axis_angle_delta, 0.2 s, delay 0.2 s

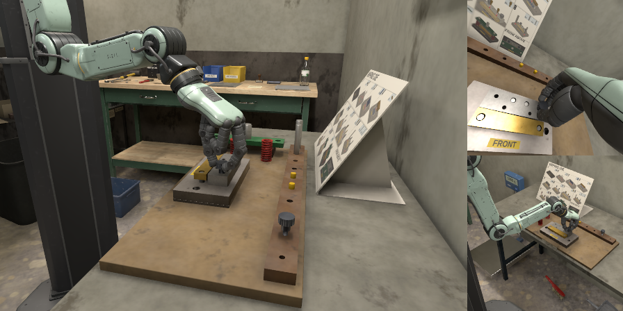R 496 339 96, -1 1 -100, 80 60 0, 17, tips 19 37 149, 31 73 150, 8 73 149, -13 51 68. Base. Camera 1065 107 321, -86 39 -33, 41 91 2

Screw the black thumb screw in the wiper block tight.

position: 0.1 0.1 0.0; rotation: -0.02 -0.02 -1.00 25.9; gripper: 0.2; thumb: 0.2 1.3 -0.3; index: -0.2 -0.7 -0.2; middle: 0.0 -0.5 -0.2; ring: 0.0 -0.1 0.0
base: 0.0 0.0 0.0
